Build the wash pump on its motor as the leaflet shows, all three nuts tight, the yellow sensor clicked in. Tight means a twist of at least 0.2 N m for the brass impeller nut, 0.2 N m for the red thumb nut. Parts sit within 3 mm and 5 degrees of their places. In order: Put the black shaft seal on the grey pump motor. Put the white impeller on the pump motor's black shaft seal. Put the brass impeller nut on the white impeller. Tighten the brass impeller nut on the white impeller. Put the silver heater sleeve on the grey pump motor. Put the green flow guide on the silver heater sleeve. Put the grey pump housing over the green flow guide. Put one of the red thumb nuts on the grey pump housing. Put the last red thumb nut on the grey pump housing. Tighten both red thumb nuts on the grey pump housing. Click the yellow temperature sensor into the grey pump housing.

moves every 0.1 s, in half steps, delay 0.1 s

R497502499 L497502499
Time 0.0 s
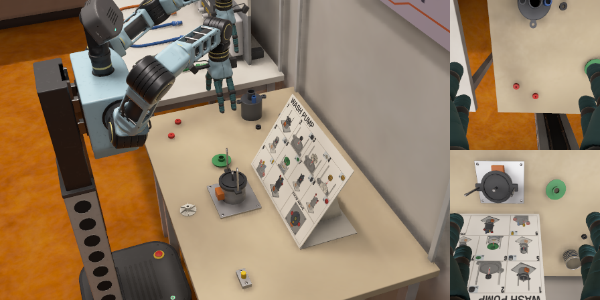C539 R488733608500600500468500595112t519434631i519566631m481566631r481434631e447678542 L492738705500600500532500405112t519566631i519434631m481434631r481566631e428717731

B499496497
B498485489
B495470479
L500498487 B493456470
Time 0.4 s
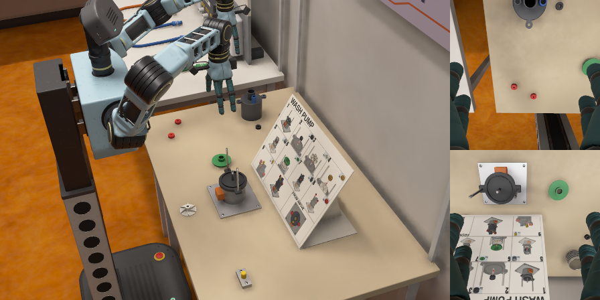C539 R488733604500600499470501595112t519434631i519566631m481566631r481434631e447678540 L494739701500600499530499405112t519566631i519434631m481434631r481566631e429717728

B490447463
B490443460
B490444461
B491450465
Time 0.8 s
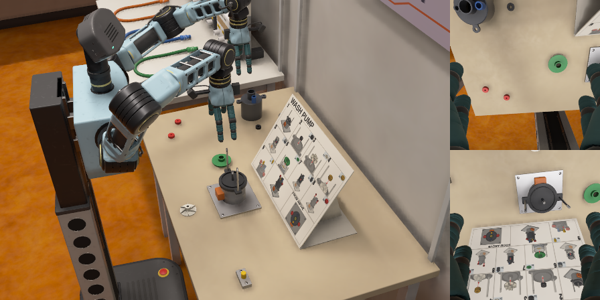C539 R489733569500600500480500598112t519434631i519566631m481566631r481434631e441678513 L505738665500600500520500402112t519566631i519434631m481434631r481566631e443717703

B493461472
B495474482
hold
hold
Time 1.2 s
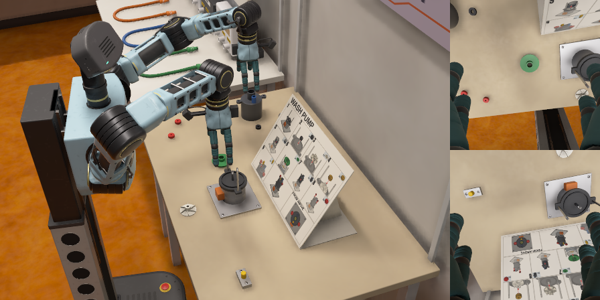C539 R487733546500600501487499599112t519434631i519566631m481566631r481434631e435678493 L510738641500600501513501401112t519566631i519434631m481434631r481566631e452717681

hold
hold
hold
hold
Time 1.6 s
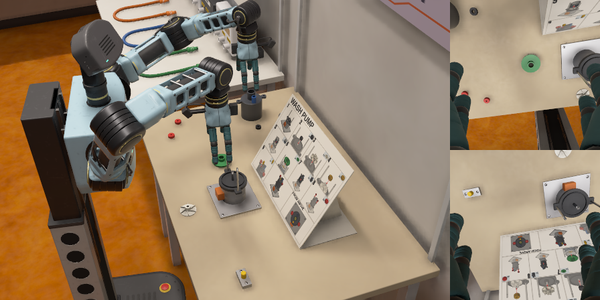C539 R487733549500600500487500599112t519434631i519566631m481566631r481434631e435678492 L509739644500600500513500401112t519566631i519434631m481434631r481566631e451717681

hold
hold
hold
hold
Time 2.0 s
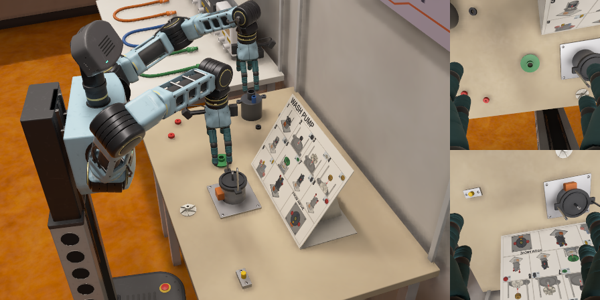C539 R487733548500600500487500599112t519434631i519566631m481566631r481434631e435678492 L509739643500600500513500401112t519566631i519434631m481434631r481566631e452717680

hold
R500502483t500507500i500493500m500493500r500507500e505512484 L500514506500494500500t500493500i500507500m500507500r500493500e496498506
R503502465t500512500i500488500m500488500r500512500e510528463 L502532518501486502500t500488500i500512500m500512500r500488500e487496513
R509502433t500511500i500489500m500489500r500511500e513550434 L507558533499476503500t500488500i500512500m500512500r500488500e479494524
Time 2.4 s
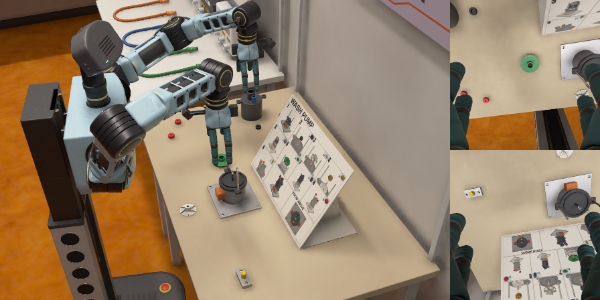C539 R487733547500600500487500599107t519438631i519562632m481562632r481438632e435678492 L510740644500600500515500401108t519562631i519438631m481438631r481562631e451717681

R512502407t500511499i500489499m500489499r500511499e504556425 L509578545499468504500t500489500i500511500m500511500r500489500e474496528
R515502391t500511500i500489500m500489500r500511500 L513592555498462505500t500489500i500511500m500511500r500489500e477510531
R513502392t500511500i500489500m500489500r500511500 L512598559498458505500t500489500i500511500m500511500r500489500
R510502412t500510500i500488500m500488500r500512500e478530461 L513600561498456505500t500489500i500511500m500511500r500489500
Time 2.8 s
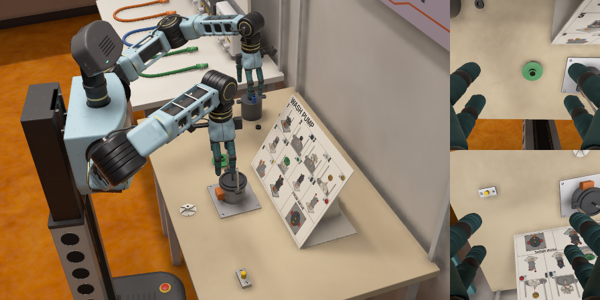C539 R490733531500600501487499599078t519453631i519548631m481548631r481452631e436687479 L512753651497600499533500406079t519547631i519452631m481452631r481548631e448717685

R506502437t500503500i500496500m500496500r500504500 L513602563498456505500t500489500i500511500m500511500r500489500
R503500465t500504500i500497500m500497500r500503500 L513604563497456503500t500488500i500511500m500511500r500489500
Ri500497500m500497500r500503500 L513604563497456503500t500488500i500511500m500511500r500489500
Rt500506499i500491499m500491499r500509499 L513602561497456503500t500488500i500512500m500512500r500488500
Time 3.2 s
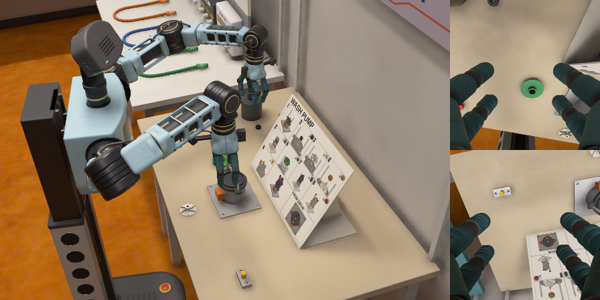C539 R491733521500600501487499599064t519461631i519541631m481541631r481459631e433692473 L514770662494600496557500418052t519532631i519464632m481464632r481536631e446724689

Rt500502500i500498500m500498500r500502500 L513602561497456503500t500494500i500511500m500511500r500489500
Rt500499500 L513602563497456503500t500496500i500506500m500506500r500494500
Ri500502500m500502500r500498500 L513602561497456503500t500498499i500503499m500503499r500498499
L512600559496458501500t500494498i500507498m500507498r500493498
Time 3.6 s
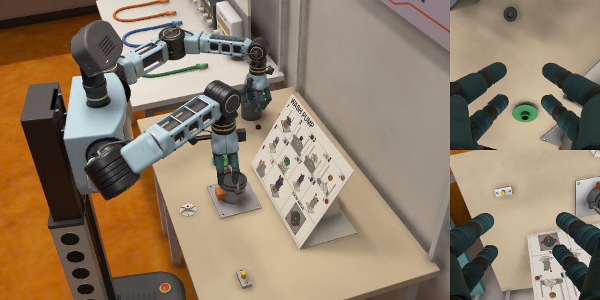C539 R491733521500600500487500599058t519463631i519537631m481537631r481463631e433692474 L517788673493599492577500436032t519523631i519475632m481475632r481525632e445731691

L511592556496460501500t500499500i500502500m500502500r500498500
L509574544498468501500
L507552532500478500500
R497502499 L503528516499488498500t500501500
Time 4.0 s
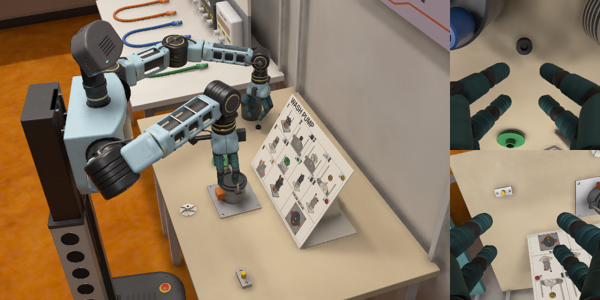C539 R491733521500600500487500599060t519462631i519538631m481538631r481462631e433692474 L519803682493599488589501454028t519522631i519478631m481478631r481523631e447738690

Lt500501500
hold
hold
hold
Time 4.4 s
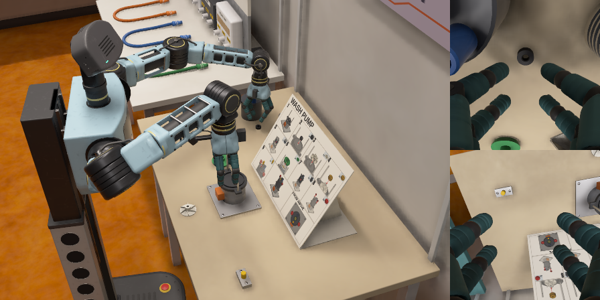C539 R491733521500600500487500599060t519462631i519538631m481538631r481462631e433692474 L519805683494599487591500458029t519522631i519477631m481477631r481523631e447740689

hold
hold
R496502499
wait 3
L496518495
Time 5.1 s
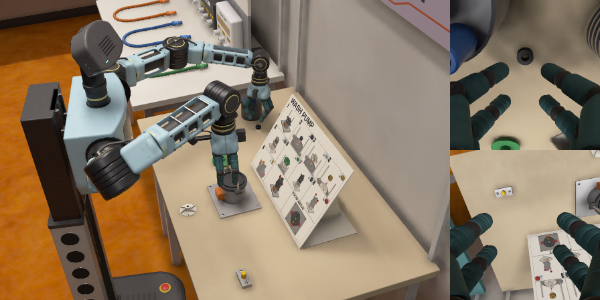C539 R491733521500600500487500599060t519462631i519538631m481538631r481462631e432692473 L519805683494599487591500458029t519522631i519477631m481477631r481523631e447740689

L494534487
L491548486
L491552486
L493548492
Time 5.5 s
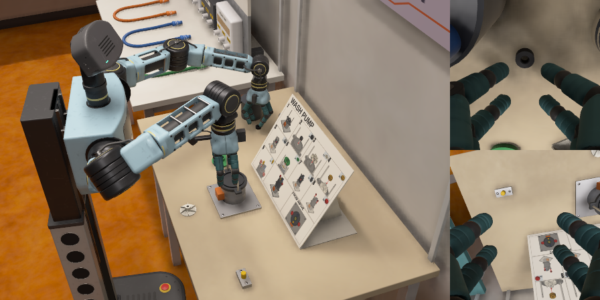C539 R491733521500600500487500599060t519462631i519538631m481538631r481462631e432692473 L519811681494599487590500457029t519522631i519477631m481477631r481523631e447741689

L496540495
L497524499
hold
hold
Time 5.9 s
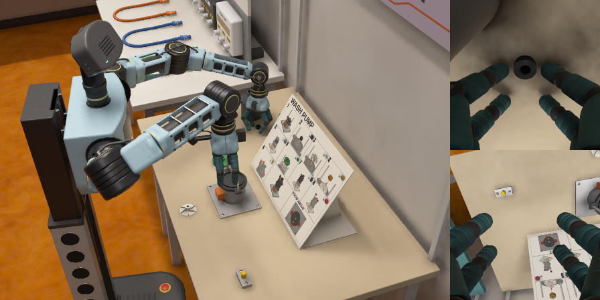C539 R491733521500600500487500599060t519462631i519538631m481538631r481462631e432692473 L518817680494599487591500458029t519522631i519477631m481477631r481523631e447744689

Lt500495500i500506500m500506500r500494500
L498504501500502500500
Lt500495500m500506500r500494500
Lt500495500i500506500m500506500r500494500
Lt500495500i500506500
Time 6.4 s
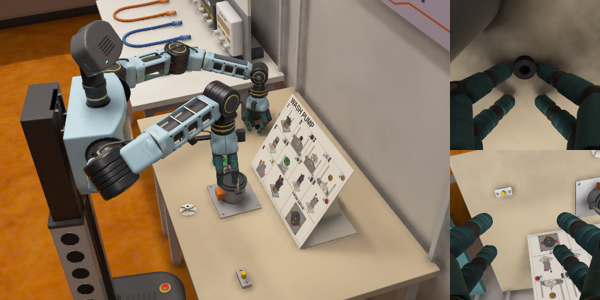C539 R491733521500600500487500599060t519462631i519538631m481538631r481462631e432692473 L518817681494599488590500457021t519518631i519481631m481482631r481518631e447744688

Lt500499499i500503499m500502499r500498499
Lt500498499i500506498m500504498r500496498
hold
Lt500496499i500508498m500504499r500496499
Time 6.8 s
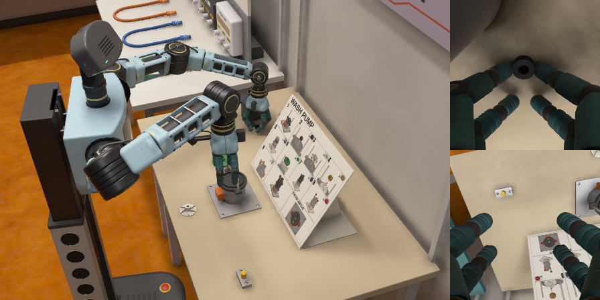C539 R491733521500600500487500599060t519462631i519538631m481538631r481462631e432692474 L518817681494599488590500457019t519516631i519481632m481487631r481513631e447744688

hold
hold
L499502498
L499492498
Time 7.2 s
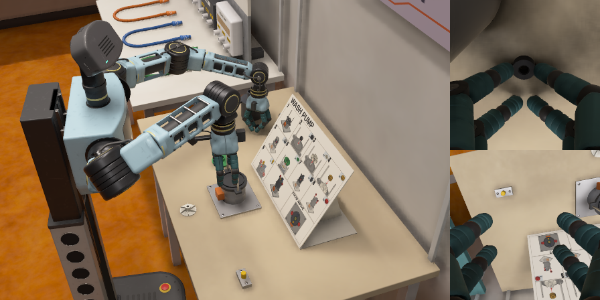C539 R491733521500600500487500599060t519462631i519538631m481538631r481462631e432692474 L518817681494599488590500457018t519516631i519482631m481491630r481510630e447744688

L499480498500498500500
L498462501
L498448501
L497450499
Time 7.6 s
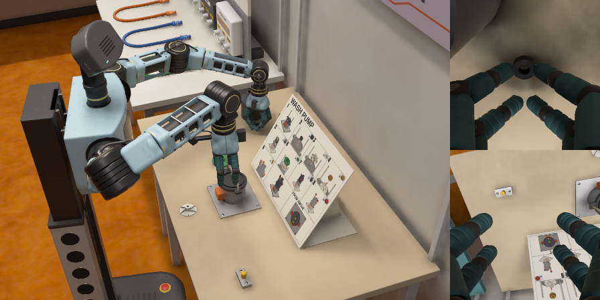C539 R491733521500600500487500599060t519462631i519538631m481538631r481462631e432692473 L518814680494599488591500458017t519516631i519482631m481491630r481509630e447743689

L497462499
L498480501
L498492501
hold
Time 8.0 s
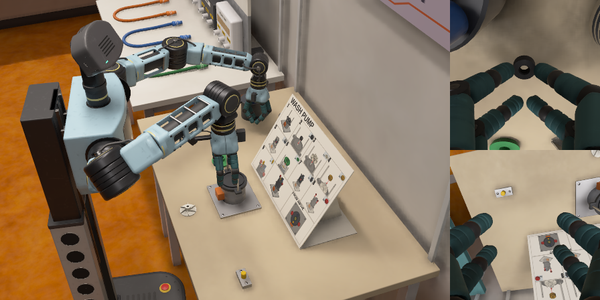C539 R491733521500600500487500599060t519462631i519538631m481538631r481462631e432692473 L518806680494599488591500458017t519516631i519482631m481491630r481509630e446740690

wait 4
L497502499
hold
hold
hold
L495492485500496500500
L491480469500492500500
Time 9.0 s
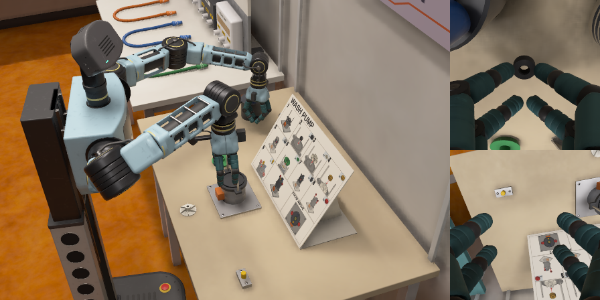C539 R491733521500600500487500599060t519462631i519538631m481538631r481462631e432692473 L518806680494599488591500458017t519516631i519482631m481491630r481509630e446740690

L484464442499484498500
L479452421499478498500
L474442401500474500500
L473438391498472501500
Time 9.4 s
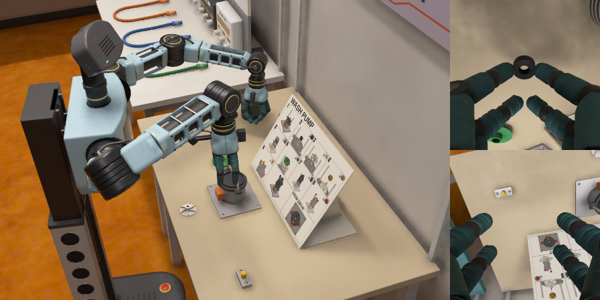C539 R491733521500600500487500599060t519462631i519538631m481538631r481462631e432692473 L516801672496599488594500465017t519516631i519482631m481491630r481509630e444738692

L473438385498470501500
L472440383498470501500e509468490
L472442381498470501500
L470444381499470503500
